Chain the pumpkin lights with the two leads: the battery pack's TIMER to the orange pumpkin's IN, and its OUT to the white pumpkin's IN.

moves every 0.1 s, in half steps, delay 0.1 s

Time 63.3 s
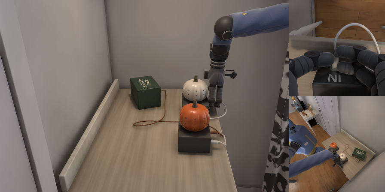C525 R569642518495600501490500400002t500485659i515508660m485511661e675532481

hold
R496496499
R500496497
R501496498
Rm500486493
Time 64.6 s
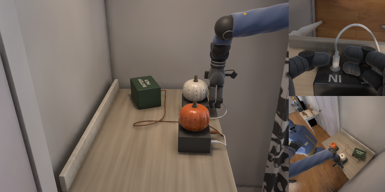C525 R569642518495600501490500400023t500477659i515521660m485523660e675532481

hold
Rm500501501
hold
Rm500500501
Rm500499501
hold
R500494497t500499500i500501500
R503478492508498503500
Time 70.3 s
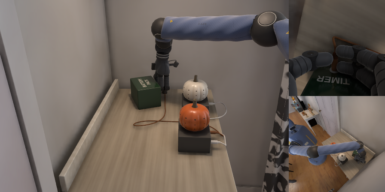C525 R512643559491599507523509403004t500482659i515507661m485511660e602550475

R498498496
R495498496t500505498i500497498m500496498
R494498495t500506498m500495498
R492498494t500506497i500496497
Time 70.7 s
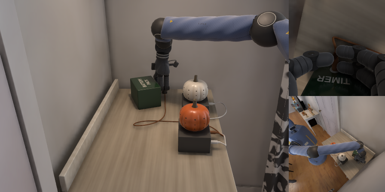C525 R511643559491599507523509403003t500483659i515507661m485511661e601550475

R492498494t500506497i500495497m500494497
hold
Rt500507496m500493496
Ri500494496
hold
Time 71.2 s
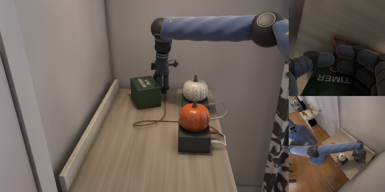C525 R511643559491599507523509403003t500484659i515507661m485511661e601550475

R498498496t500508496i500493496m500492496
R502498497
Rt500509495m500491496
R502498497i500493496
Rt500506496i500498497m500496497
Rt500499498i500508499m500504498
Rt500494499i500514499m500510499
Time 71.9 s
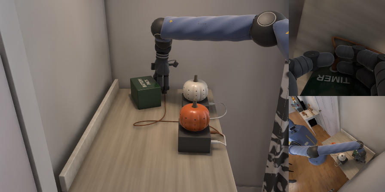C525 R511643559491599507523509403003t500484659i515507661m485511661e602550475

Rt500493500i500514500m500511500
Rt500494501i500509501m500508501
hold
hold
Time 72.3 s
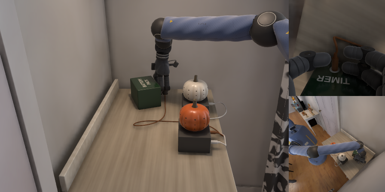C525 R511643559492599507523509403021t500478658i515521660m485521660e602550475

hold
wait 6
R504476498501494498500
R508454499503490500500
R514428495504488501500
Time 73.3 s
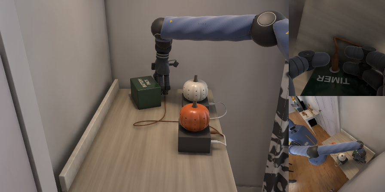C525 R512641559492599507525509404023t500476659i515522660m485522660e601549475

R521414488506488502500
R523400475509492504500
R524396463512498507500t500497500i500503500m500503500
R522394459516504509500t500489501i500512500m500512500
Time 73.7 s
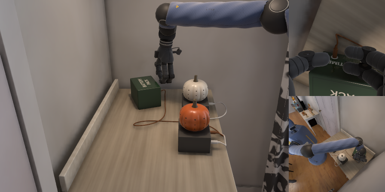C525 R515624557489599512532514406023t500476659i515522660m485522660e611537473

R519396460519506514500t500485505i500517507m500517507
R517404463521508518500t500486507e608444495
R515412466522508521500
R511424471522506521500m500503502
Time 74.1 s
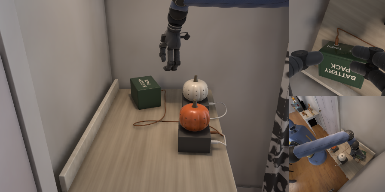C525 R520602550480594527526531409051t500463663i515537666m485537666e634521471

R510438475519504519500
R507452480514504515500t500499501
R503464485512502511500t500500501
R503480490507500508500t500501500
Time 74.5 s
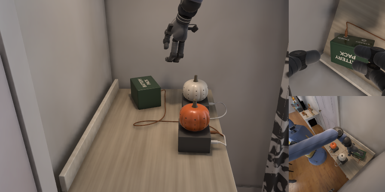C525 R522589545469586541517547413058t500459666i515539667m485539667e651516470

Rt500500499
hold
hold
hold
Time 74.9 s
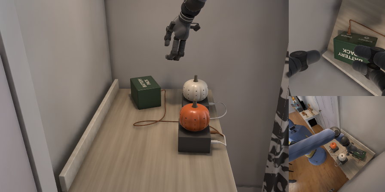C525 R522586544467584543515550415057t500459666i515539667m485539668e655515470

hold
hold
hold
hold
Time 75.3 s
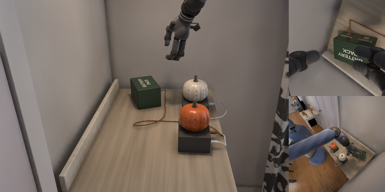C525 R522586544467584543515550415058t500459666i515539667m485539668e655515470

hold
hold
hold
